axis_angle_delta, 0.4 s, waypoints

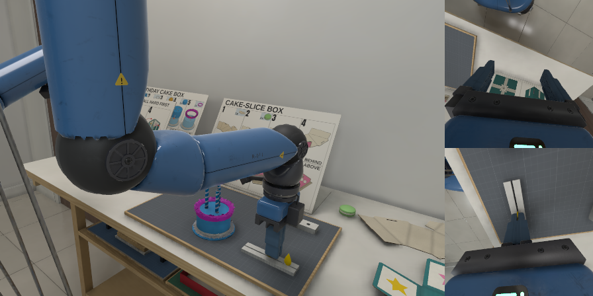R 358 -346 42, 0 0 -100, 98 -21 0, 1. L 392 211 187, 0 0 -100, 0 100 0, 94. Base. Camera -149 -434 413, 88 37 -30, 40 -92 4

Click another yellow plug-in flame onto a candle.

right position: 0.0 0.1 1.0; rotation: 0.24 0.20 0.95 0.1; gripper: 0.0
left position: 0.0 0.0 0.0
base: 0.0 0.0 0.0
